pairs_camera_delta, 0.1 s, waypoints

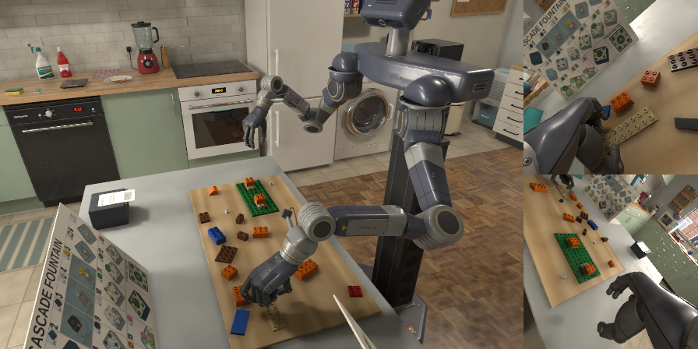R -18 -128 1433, 4 88 48, -68 37 -63, 50, tips 15 14 124, 24 79 126, 7 79 125, -10 40 66, -21 39 59. L 14 297 858, 4 88 48, 95 -19 26, 30, tips 16 -16 107, 16 -78 108, 6 -44 74, -10 -41 66, -21 -39 60. Base. Camera 699, -3 -88 -47

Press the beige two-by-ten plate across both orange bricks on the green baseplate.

R: position x=+0 y=+0 z=+1 grip=+1 thumb thumb_x=+0 thumb_y=+0 thumb_z=+0 index index_x=+0 index_y=+0 index_z=+0 middle middle_x=+0 middle_y=+0 middle_z=+0 ring ring_x=+0 ring_y=+0 ring_z=-1 little little_x=+0 little_y=+0 little_z=+0 | L: position x=+0 y=+4 z=+2 rotation rx=-0.2 ry=-0.1 rz=+0.0 grip=+1 thumb thumb_x=+0 thumb_y=+0 thumb_z=+0 index index_x=+1 index_y=+0 index_z=+0 middle middle_x=+0 middle_y=+0 middle_z=-1 ring ring_x=+0 ring_y=+0 ring_z=+0 little little_x=+0 little_y=+0 little_z=+0 | base forward=+0 left=+0 turn_left=+0.0
